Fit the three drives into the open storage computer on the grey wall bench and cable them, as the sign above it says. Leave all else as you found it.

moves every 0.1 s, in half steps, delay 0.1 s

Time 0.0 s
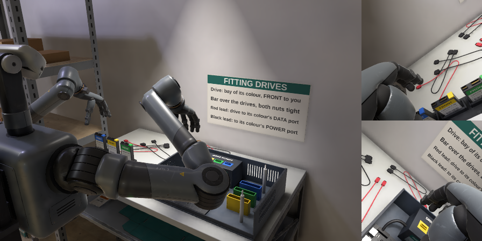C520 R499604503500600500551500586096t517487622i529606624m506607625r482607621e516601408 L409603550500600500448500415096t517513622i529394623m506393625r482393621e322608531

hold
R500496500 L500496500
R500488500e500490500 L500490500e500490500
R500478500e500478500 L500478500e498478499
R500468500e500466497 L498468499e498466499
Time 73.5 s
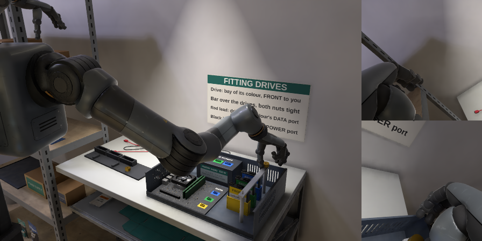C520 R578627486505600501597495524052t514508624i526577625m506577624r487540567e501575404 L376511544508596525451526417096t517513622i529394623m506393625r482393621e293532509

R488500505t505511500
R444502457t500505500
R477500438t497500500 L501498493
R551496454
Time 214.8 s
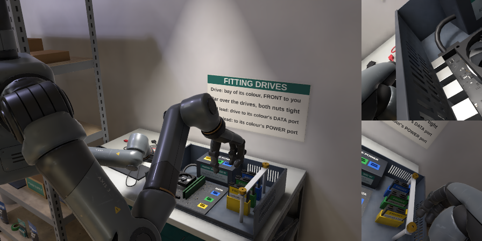C520 R531604440500600500583500556045t517514624i526576625m506577625r487540567e477597355 L475659517500600500450500413000t518461607i524449609m506456575r487460567e372608494

Rt500508500i500496500m500495500 Lt500501500i500501500
Rt500502500r500500499 Lt500498499i500503498m500500498r500500498
Rm500498500r500501500 Lt500497499i500504498m500500497r500500497
Rt500501500
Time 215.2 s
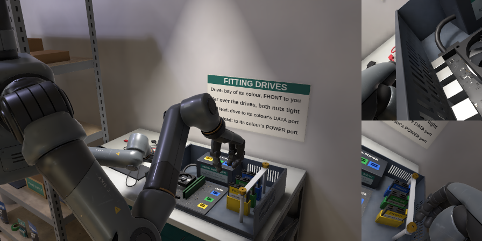C520 R531604440500600500583500556029t517523624i526569625m506569625r487540567e477597355 L475660517500600500450500413000t518462607i524450608m506456575r487460567e372608494

Rt500506499i500498499m500498499r500500499 Lm500500497r500500497
Rt500503500i500499500m500499500r500499500 Lm500500497r500500497
Rt500503500i500499500m500498500r500499500
Rt500499500i500501500m500501500r500500501 L497508500t500497499m500500497r500500497
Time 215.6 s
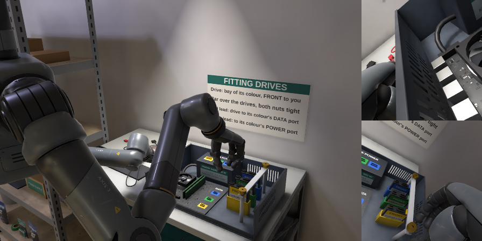C520 R531604440500600500583500556024t517526623i525567624m506568624r487540566e477597355 L475660517500600500450500413000t518462607i524450608m506456571r487460563e372608494

Ri500501500 L497500500
Rm500501500 L497490503m500500497r500499498e498496509
L499476504500500500500m500500497r500499498
L502462507500498497500
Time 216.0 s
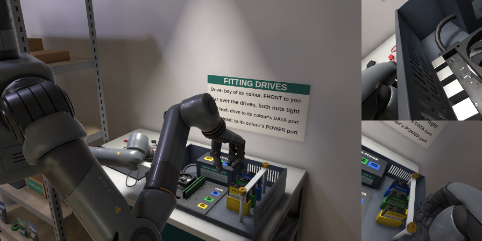C520 R531604440500600500583500556026t517525623i525568624m506568624r487540567e477597355 L475659517500600500451500413000t518462607i524450609m506456568r487460560e372608494

L502452510498496496500r500499499
L504442514500496494500
L507430519500496494500
L507420525500496494500
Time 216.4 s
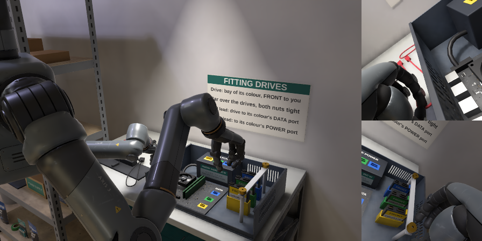C520 R531604440500600500583500556026t517525623i525568624m506568624r487540567e477597355 L476649519503600499453501412000t518462607i524450609m506456566r487458558e372607496

L511414533499496492500m500499499e514490523
L513414540498494490500e519488527
L513414546498494490500
L515418550499494492500
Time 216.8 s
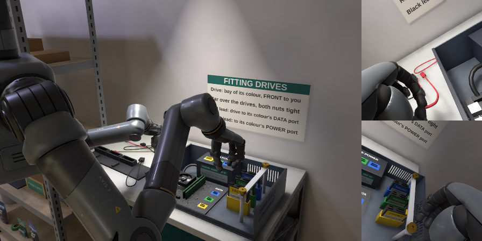C520 R531604440500600500583500556026t517525623i525568624m506568624r487540567e477597355 L478631526509600498456503410000t518462607i524450609m506455565r487458558e375606500

L518420555499494492500
L518424558499494492500
L513426559499494492500
R498500506 L504426556498494490500e521478531
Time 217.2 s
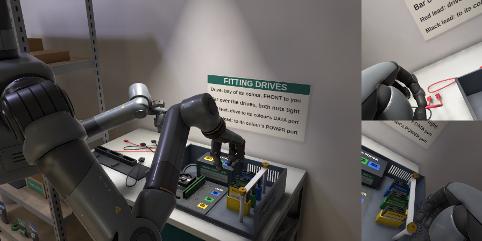C520 R531604440500600500583500556026t517525623i525568624m506568624r487540567e477597355 L482614538515599498460504408000t518462607i524450609m506455565r487458558e382603505

R486498528502504501500 L492428546498494490500
R474498554503506505500 L481432537498494490500
R467498572505508507500 L472438526499494489500
R463498582508510507500 L464444517499494492500
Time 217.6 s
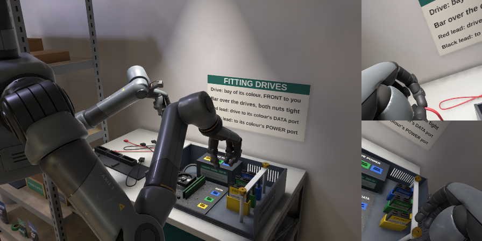C520 R529604446498600501584501554026t517525623i525568624m506568624r487540567e478598360 L482598548523597497464505407000t517462607i524450609m506455565r487458558e385599510

R461496585508510507500 L459452507499494492500
R461496585505510507500 L460458500498496493500
R461496585505510507500 L463468494500496494500
R460498587508510507500 L468478494500496497500
